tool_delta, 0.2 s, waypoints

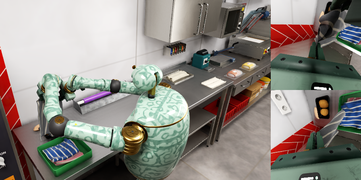R -440 728 1198, -58 73 36, 50 66 -55, 8. L -524 686 1124, -51 75 42, 51 66 -56, 4. Base. Camera 1105, 1 48 88, 100 -3 0

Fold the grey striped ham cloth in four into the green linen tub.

R500500500500500500496 L500500500500500500502 B500500500
